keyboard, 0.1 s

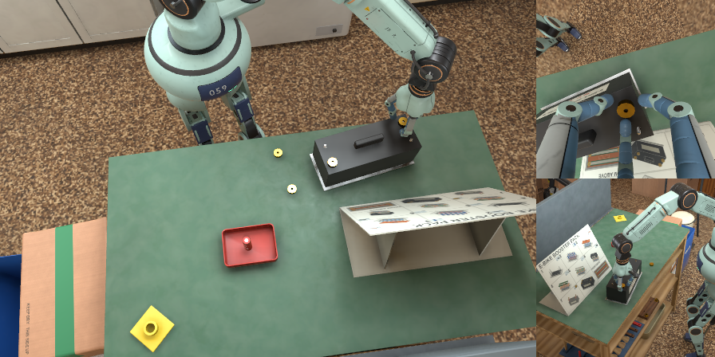R 335 979 582, 0 100 0, 80 0 -60, 41, tips 0 -28 147, 25 15 147, -25 14 147. Base. Camera 1097, -3 92 39, 100 3 0

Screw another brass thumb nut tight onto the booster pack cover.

> a1 r8 s1 x2 thumb 0 1 -1
